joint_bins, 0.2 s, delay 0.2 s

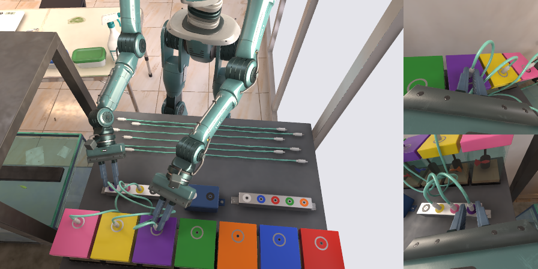R joints 31 -8 1 54 25 -37 -40, 670 -80 56, 73 37 -58, 46 -89 0, 22. L joints 46 2 -20 45 7 -26 10, 763 139 159, 88 -14 -45, -15 -99 1, 10. Torso joints 482. Base. Camera 896 310 881, -50 -17 -85, -32 95 -1

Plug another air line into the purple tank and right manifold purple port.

128 128 128 127 128 128 128 52 129 127 128 123 128 130 127 1 128 128 128 128
